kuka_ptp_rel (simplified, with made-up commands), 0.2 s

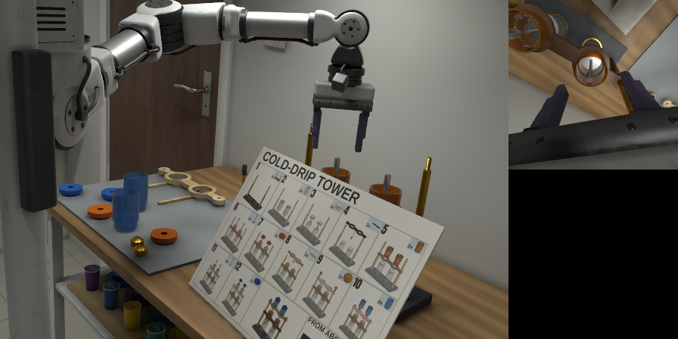R joints -24 107 88 87 73 93 -99, 754 -205 273, 0 0 -100, -57 82 0, 75. Torso joints 681. Base. Camera -218 -710 548, 77 56 -30, 60 -79 8

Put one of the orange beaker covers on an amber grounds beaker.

PTP_REL {A1 -3.77, A2 0.46, A3 -1.37, A4 3.76, A5 -0.67, A6 0.14, A7 0.98}
GRIP(74.8)
